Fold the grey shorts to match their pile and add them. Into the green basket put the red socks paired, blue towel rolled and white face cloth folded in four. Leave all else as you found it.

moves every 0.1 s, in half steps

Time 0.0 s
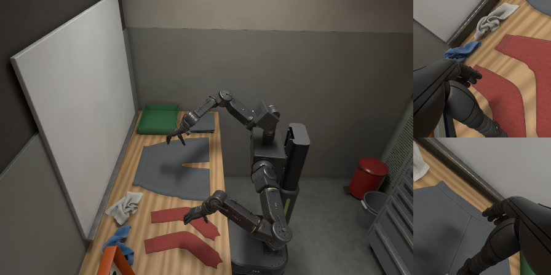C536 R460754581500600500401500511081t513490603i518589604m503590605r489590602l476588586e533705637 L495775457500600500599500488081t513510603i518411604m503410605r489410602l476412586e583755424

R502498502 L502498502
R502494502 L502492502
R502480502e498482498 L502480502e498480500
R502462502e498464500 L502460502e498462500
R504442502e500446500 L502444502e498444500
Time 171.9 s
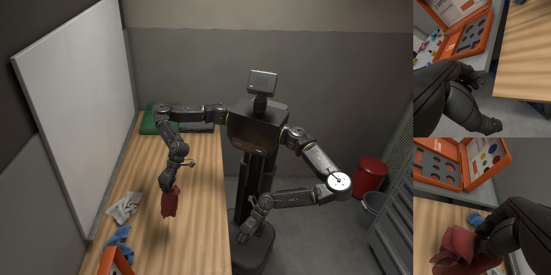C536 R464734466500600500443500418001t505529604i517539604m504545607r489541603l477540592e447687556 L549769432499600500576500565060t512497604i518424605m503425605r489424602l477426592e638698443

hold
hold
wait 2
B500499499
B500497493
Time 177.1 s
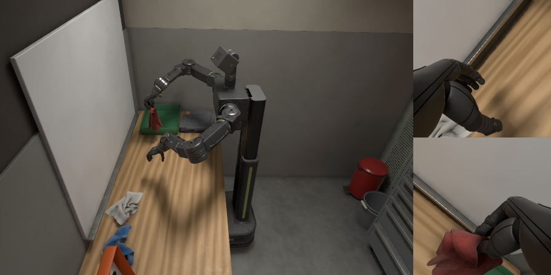C536 R411734650500600500400500498000t503530603i517537604m504545607r488540603l477540592e474687716 L433769561500600501597500476060t512497604i518424605m503425605r489424602l477426592e494698495

R497498528500502502500
R492498548500504502500
R490498562500506502500
R487500570500506502500
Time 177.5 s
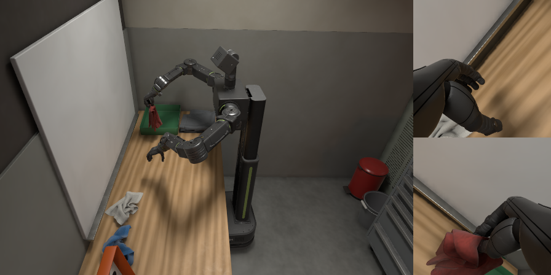C536 R409734657499600500400499500000t502530603i517537604m504545607r488540603l477540592e477687720 L433769561500600501597500476060t512497604i518424605m503425605r489424602l477426592e494698495

R487500574500506504500
R485500573500506504500
R485500571500508504500
R487500572
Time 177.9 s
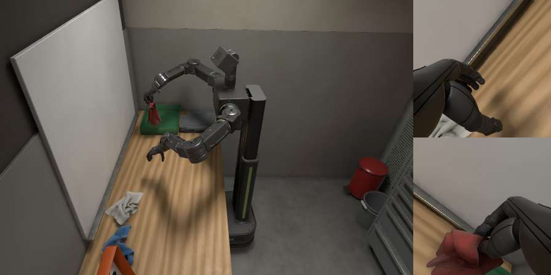C536 R406734669498600500400498503000t502530603i517537604m504545607r488540603l477540592e483689724 L433769561500600501597500476060t512497604i518424605m503425605r489424602l477426592e494698495

R487498572500506504500
R487498572502506504500e529498519
R487498572502508504500
R487500572502508504500
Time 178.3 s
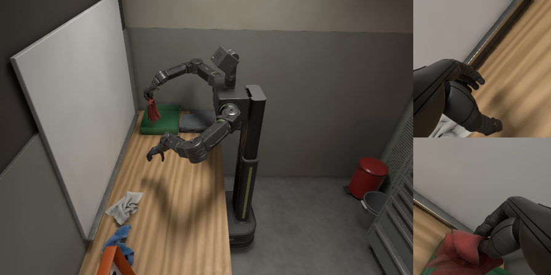C536 R404734681496600500400496507000t502530603i517537604m504545607r488540603l477540592e488689728 L433769561500600501597500476060t512497604i518424605m503425605r489424602l477426592e494698495

R487500572500506502500
R487500572500506502500
R487500572500506504500
R487500572500508504500
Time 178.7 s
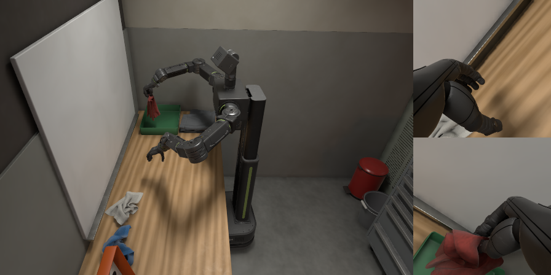C536 R401735694495600500401495511000t502530603i517537604m504545607r488540603l477540592e492690730 L433769561500600501597500476060t512497604i518424605m503425605r489424602l477426592e494698495

R487500572500508504500
R487500572
R487500572500506504500
R487500572500506504500
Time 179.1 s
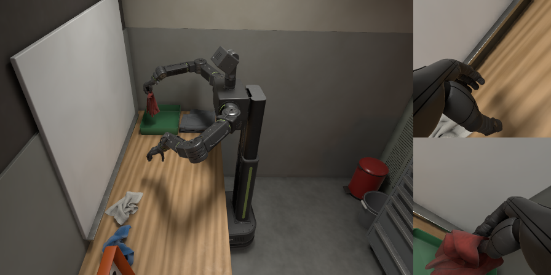C536 R398735706493600500401493514000t502530603i517537604m504545607r488540603l477540592e495691732 L433769561500600501597500476060t512497604i518424605m503425605r489424602l477426592e494698495

R487500572500506504500
R487500576502506504500
R487502580502504504500
R487504584502504504500
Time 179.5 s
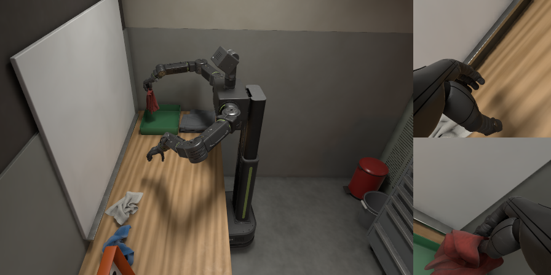C536 R395735719491600500402491517000t502530603i517537604m504545607r488540603l477540592e496692732 L433769561500600501597500476060t512497604i518424605m503425605r489424602l477426592e494698495

R487506588500502504500e494498498 Le498502502
R487506588500502504500
R487506584500502504500
R487510576502504504500
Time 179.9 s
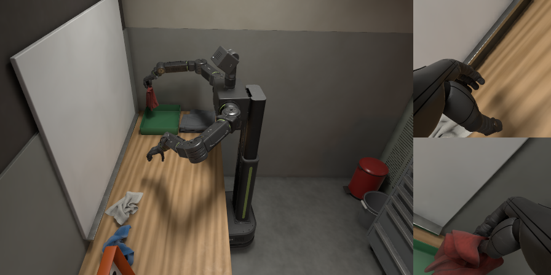C536 R393737734489599500402489518000t502530603i517537604m504545607r488540603l477540592e496692732 L433769562500600501597500476060t512497604i518424605m503425605r489424602l477426592e494698495

R489512568502504504500
R490514554502504506500
R491518538
R493532522
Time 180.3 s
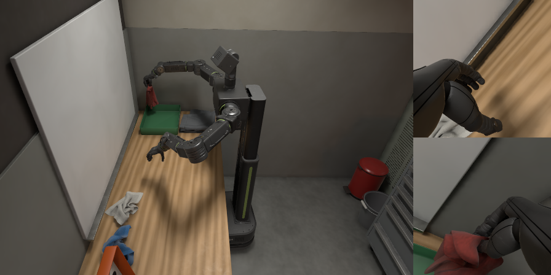C536 R390740744487599500403487520000t502530603i517537604m504545607r488540603l477540592e493693731 L433769562500600501597500476060t512497604i518424605m503425605r489424602l477426592e494698495

R496548512
R496564506
R496572502
R492570502
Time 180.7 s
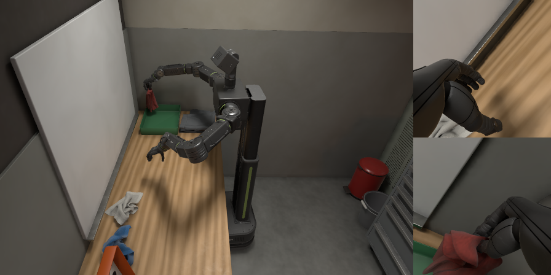C536 R389750746486599500403486520000t502530603i517537604m504545607r488540603l477540592e490697729 L433769561500600501597500476060t512497604i518424605m503425605r489424602l477426592e494698495

R490562502
R490548502
R492536500
hold
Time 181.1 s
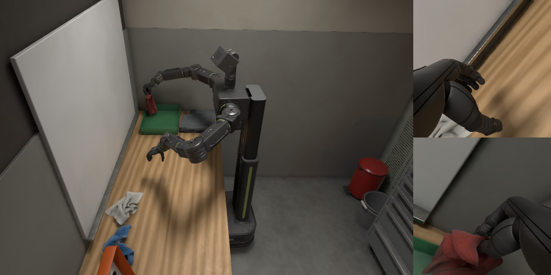C536 R387759746486599500403487520000t502530603i517537604m504545607r488540603l477540592e486701726 L433769562500600501597500476060t512497604i518424605m503425605r489424602l477426592e494698495

hold
R502500498
hold
hold
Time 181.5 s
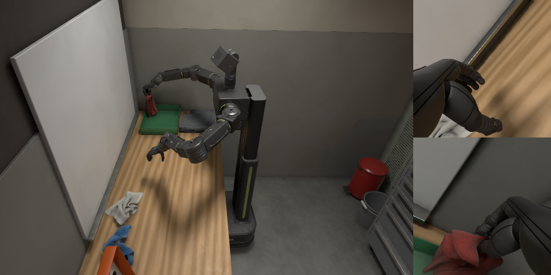C536 R386760746486599500403486520000t502530603i517537604m504545607r488540603l477540592e486701726 L433769562500600501597500476060t512497604i518424605m503425605r489424602l477426592e494698495

hold
hold
hold
R504494496
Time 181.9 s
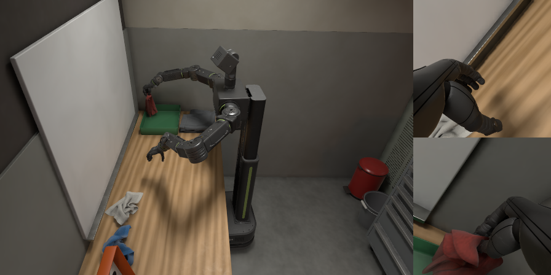C536 R386761746486599500403486520000t502530603i517537604m504545607r488540603l477540592e486701726 L433769562500600501597500476060t512497604i518424605m503425605r489424602l477426592e494698495

hold
hold
hold
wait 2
R510502498
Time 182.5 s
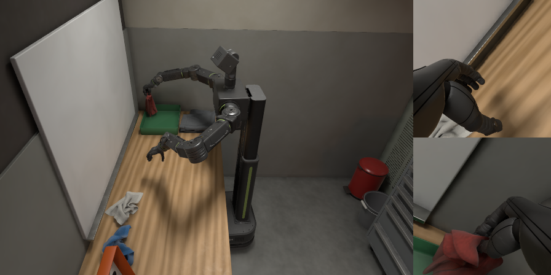C536 R386760746486599500403486520000t502530603i517537604m504545607r488540603l477540592e486701726 L433769562500600501597500476060t512497604i518424605m503425605r489424602l477426592e494698495

R518510499498500502500e512494506
R530518497498500504500
R538522498
R544526498500500504500
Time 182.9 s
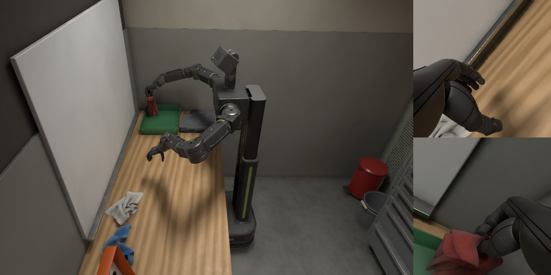C536 R391763746484599500403485520000t502530603i517537604m504545607r488540603l477540592e489700728 L433769562500600501597500476060t512497604i518424605m503425605r489424602l477426592e494699495

R544526498500500504500
R544528498500500504500
R542528498
R542530498
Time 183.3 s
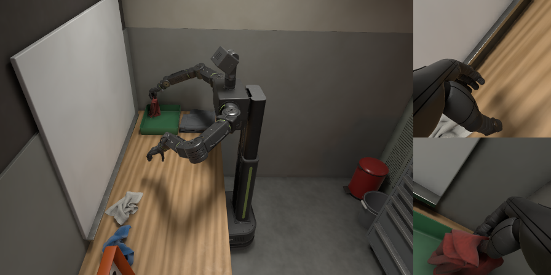C536 R398769746482598500404483520000t502530603i517537604m504545607r488540603l477540592e496700732 L433769562500600501597500476060t512497604i518424605m503425605r489424602l477426592e494699495

R542532496500500502500
R542532498
R542530498500500502500
R542530498498500502500
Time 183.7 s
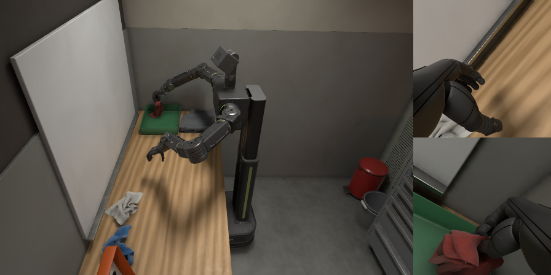C536 R404774746481598500404482520000t502530603i517537604m504545607r488540603l477540592e500701734 L433769562500600501597500476060t512497604i518424605m503425605r489424602l477426592e494699495

R542530496
R542532498500500502500
R540532498
R540532498500500504500
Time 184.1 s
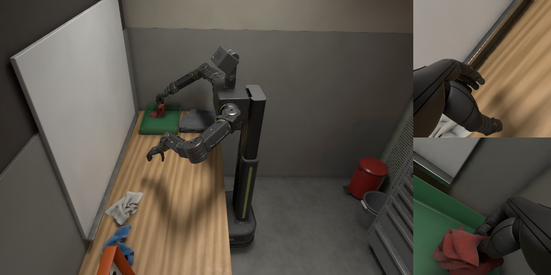C536 R411780746480598499404481520000t502530603i517537604m504545607r488540603l477540592e504702735 L433769562500600501597500476060t512497604i518424605m503425605r489424602l477426592e494699495

R540532498
R542532498
R542532498500500502500
R542532498
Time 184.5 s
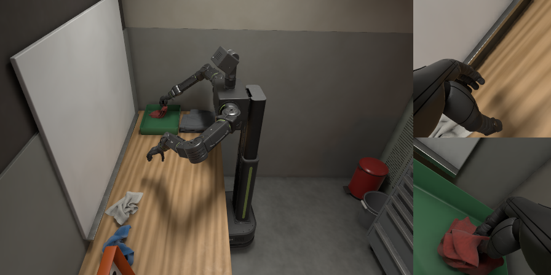C536 R417786746479598499404480520000t502530603i517537604m504545607r488540603l477540592e508703736 L433769562500600501597500476060t512497604i518424605m503425605r489424602l477426592e494699495

R542532496500500504500
R542532496
R542534498
R542534500502500502500
